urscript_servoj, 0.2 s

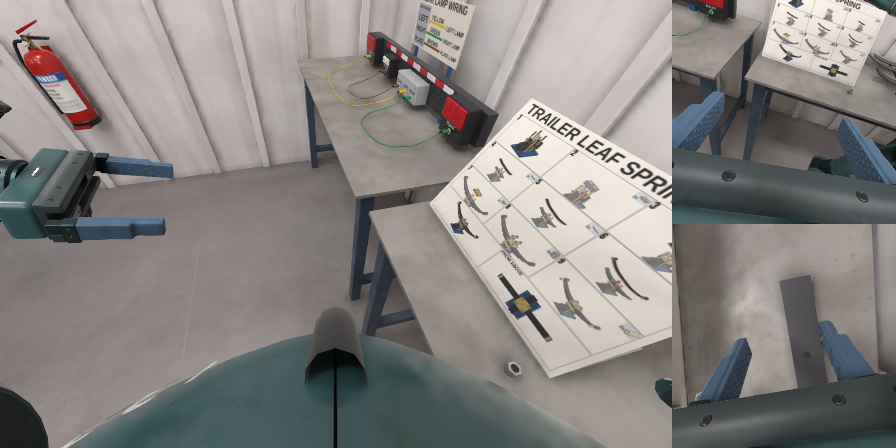R joints 46 76 -38 50 -82 75 -55, 461 -660 96, 42 17 -89, 37 -93 0, 68. L joints 6 43 25 126 -69 85 -33, 362 230 258, 30 -89 -34, -94 -33 4, 110. Torso joints 407. Base. Head 0 48. Camera 108 0 483, 67 0 -74, 0 -100 0
servoj([0.8068, 1.3237, -0.6609, 0.8766, -1.4246, 1.3017, -0.9527]) # right
rq_move(98) # right
servoj([0.1015, 0.7436, 0.4444, 2.2040, -1.2030, 1.4912, -0.5738]) # left
rq_move(0) # left
set_torso([0.407])
set_base([0.000, 0.000, 0.0000])
set_head([-0.0015, 0.8386])

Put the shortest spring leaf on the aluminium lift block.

servoj([0.8007, 1.3082, -0.6747, 0.8606, -1.4475, 1.2871, -0.9411]) # right
set_base([0.000, 0.000, 0.0001])
set_head([-0.0017, 0.8363])
